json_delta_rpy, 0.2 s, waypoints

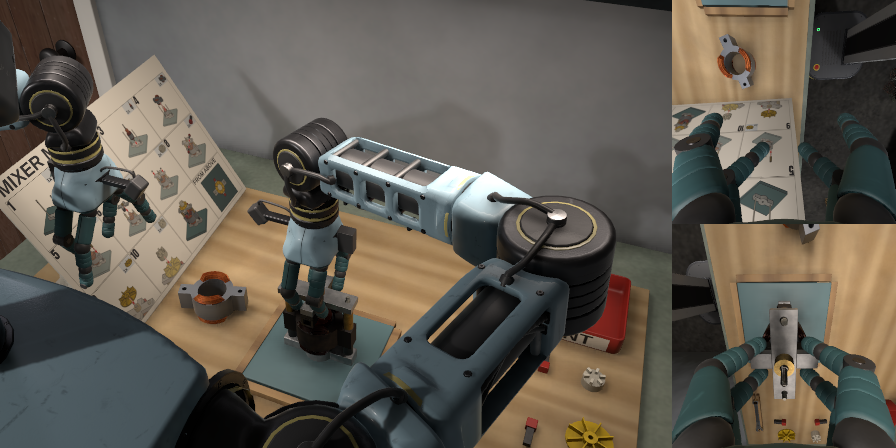R 455 -81 150, 0 0 -100, 100 -5 0, 36, tips 19 -26 131, 19 26 131, -19 26 131, -19 -26 131. L 392 194 211, 0 -1 -100, -100 6 0, 112, tips 19 64 132, 19 -71 129, -19 -24 131, -19 24 131. Base. Camera -116 -324 780, 72 27 -64, 34 -94 -1

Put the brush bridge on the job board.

{"right": {"position": {"x": 0.2, "y": 0.2, "z": -0.5}, "rotation": {"roll": 0.1, "pitch": 0.0, "yaw": 0.0}, "thumb": {"thumb_x": 0.0, "thumb_y": 0.2, "thumb_z": 0.3}, "index": {"index_x": 0.0, "index_y": 0.4, "index_z": 0.1}, "middle": {"middle_x": 0.0, "middle_y": 0.4, "middle_z": 0.1}, "ring": {"ring_x": 0.0, "ring_y": 0.6, "ring_z": 0.3}}, "left": {"position": {"x": 0.0, "y": -0.1, "z": 0.0}, "rotation": {"roll": 0.1, "pitch": 0.0, "yaw": 0.0}, "thumb": {"thumb_x": 0.2, "thumb_y": -0.1, "thumb_z": -0.4}, "index": {"index_x": 0.0, "index_y": -0.2, "index_z": -0.1}, "middle": {"middle_x": 0.0, "middle_y": 0.0, "middle_z": 0.7}, "ring": {"ring_x": 0.0, "ring_y": -0.1, "ring_z": 0.1}}, "base": {"forward": -0.2, "left": -0.2, "turn_left": 0.0}}
